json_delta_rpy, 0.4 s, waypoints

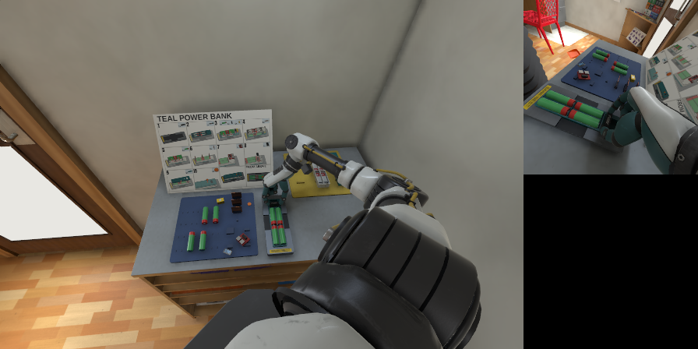R 331 -420 864, -27 23 -93, 67 74 -1, 17, tips 15 26 124, 16 71 125, 6 45 63, -10 42 56, -22 42 51. Base. Head -46 48. Camera 48 -63 1523, 46 -48 -75, -71 -70 0

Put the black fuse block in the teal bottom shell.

{"arm": {"position": {"x": -2.3, "y": 1.2, "z": -2.7}, "rotation": {"roll": -6.2, "pitch": -7.4, "yaw": 0.5}, "grip": 0.02, "thumb": {"thumb_x": 2.0, "thumb_y": 20.9, "thumb_z": -6.1}, "index": {"index_x": 2.5, "index_y": -20.7, "index_z": -6.0}, "middle": {"middle_x": 0.0, "middle_y": 0.0, "middle_z": -0.1}, "ring": {"ring_x": -0.5, "ring_y": -0.5, "ring_z": 0.6}, "little": {"little_x": 0.4, "little_y": 0.0, "little_z": -0.1}}, "base": {"forward": 0.0, "left": -0.1, "turn_left": 0.0}}
